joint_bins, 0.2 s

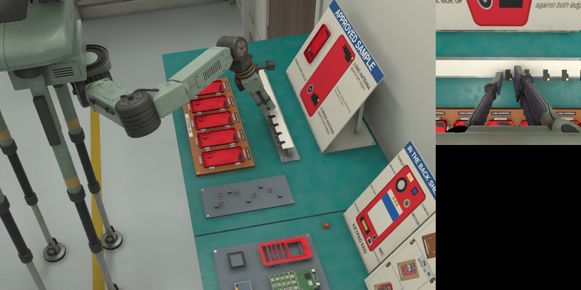R joints 73 109 -82 115 -87 71 46, 744 -88 69, 41 0 -91, 0 -100 0, 22. Torso joints 549. Base. Camera 423 -1399 1203, 9 71 -70, 98 -17 -5

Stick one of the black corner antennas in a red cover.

129 127 126 130 126 126 129 46 128 128 128 128
